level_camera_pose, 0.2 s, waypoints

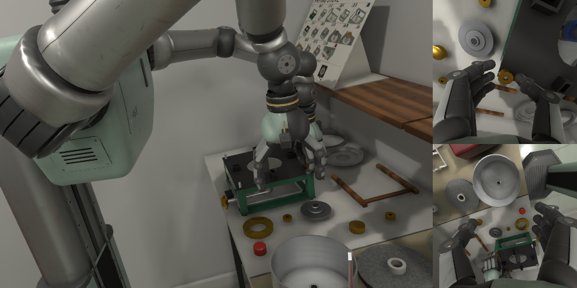R 91 355 625, 0 100 0, -100 0 8, 99, tips 0 -59 145, 23 58 147, 0 58 147, -23 58 147. L 203 522 972, 0 100 0, -40 0 92, 35, tips 0 27 145, 23 -25 146, 0 -26 147, -23 -25 146. Base. Camera 1448, -7 38 92, 99 17 0
R523589406500600500400500508099t500500500i500500500m500500500r500500500 L551631493500600500460500592035t500500500i500500500m500500500r500500500 B500500500

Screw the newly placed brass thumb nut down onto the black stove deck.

R523589406500600500400500508100 L551631493500600500422500562035
